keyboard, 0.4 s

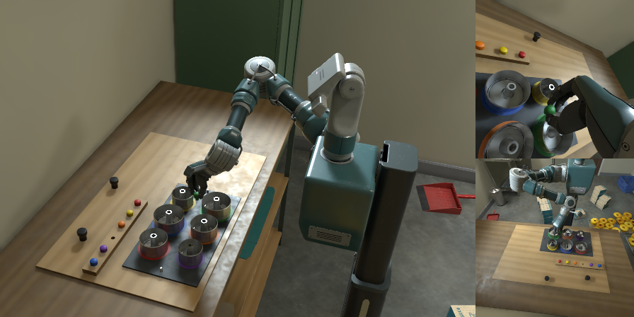R -81 1023 1260, 0 100 0, -60 0 80, 11, tips 15 32 124, 24 60 126, 6 56 125, -10 43 56, -22 42 51. Base. Camera 1135, 2 58 82, 100 -4 0

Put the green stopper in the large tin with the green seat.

> d49 f5 w23 e8 x11
